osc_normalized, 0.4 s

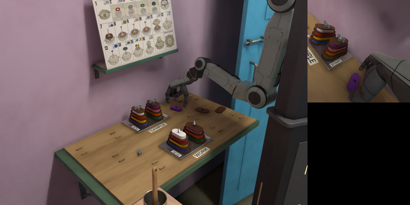R 490 254 54, -7 8 -99, 72 70 1, 52, tips 20 8 148, 20 105 149, 8 52 89, -13 48 80. Base. Camera -804 756 777, 85 -25 -46, -29 -96 -2

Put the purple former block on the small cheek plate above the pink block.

[0.002, 0.001, -0.138, 0.000, 0.000, 0.000, 0.11, 0.000, 0.000, 0.000, 0.000, 0.000, 0.000, 0.000, 0.000, 0.000, 0.000, 0.000, 0.000, 0.000, 0.000, 0.000]
